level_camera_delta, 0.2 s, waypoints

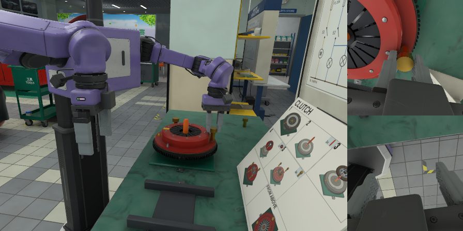R -171 215 471, 2 100 0, -10 0 -99, 94. L 157 286 757, 0 100 0, 100 0 2, 27. Base. Camera 401, 1 30 95, 100 -4 0

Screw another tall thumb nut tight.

R500500500 L501500499500502500493 B500500500
